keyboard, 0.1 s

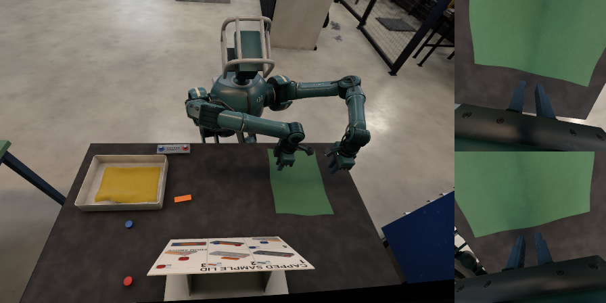R 271 752 513, -1 100 -1, -2 -1 -100, 20. L 501 750 505, 0 100 -1, 2 1 100, 20. Base. Camera 863, 5 79 61, 100 -6 0

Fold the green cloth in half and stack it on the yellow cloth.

R> a1 f15 w2 q1 z35 L> a1 f15 w4 q1 z35
